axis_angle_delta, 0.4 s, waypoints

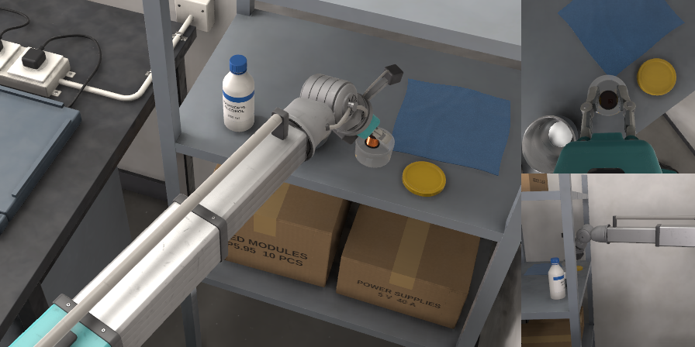R 475 -864 62, 13 -63 -76, -98 -19 -1, 25. Camera -289 -269 1045, 59 -28 -76, -43 -90 1

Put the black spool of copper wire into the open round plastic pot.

position: 0.0 -0.4 -2.5; rotation: 0.98 0.20 -0.01 13.7; gripper: 1.9
